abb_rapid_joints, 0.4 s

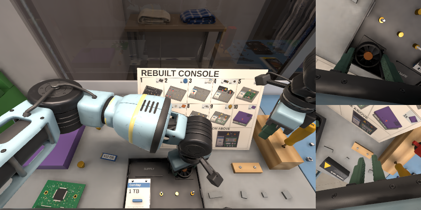R joints 141 67 -119 127 -81 83 10, 380 -309 171, 0 0 -100, 72 -69 0, 17. L joints 101 -1 -101 101 79 -81 125, 327 -88 30, 0 -1 -100, -35 94 -1, 60. Torso joints 458. Base. Head 0 47. Camera 161 0 523, 68 0 -74, 0 -100 0
T_ROB_R: MoveAbsJ [141.3,66.5,-119.4,126.8,-80.5,82.9,10.1], vmax, fine, tool0;
T_ROB_R: g_MoveTo 16.8;
T_ROB_L: MoveAbsJ [101.2,-1.4,-100.7,101.2,79.0,-81.2,124.9], vmax, fine, tool0;
T_ROB_L: g_MoveTo 59.8;
Set_torso [457.9];
Set_base [0.0,0.0,0.0];
Set_head [0.0,47.5];

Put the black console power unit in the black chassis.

T_ROB_R: MoveAbsJ [141.2,66.4,-119.4,126.7,-80.5,82.8,10.2], vmax, fine, tool0;
T_ROB_L: MoveAbsJ [107.9,0.9,-94.3,105.9,86.6,-86.0,125.9], vmax, fine, tool0;
Set_base [0.0,-0.1,0.0];
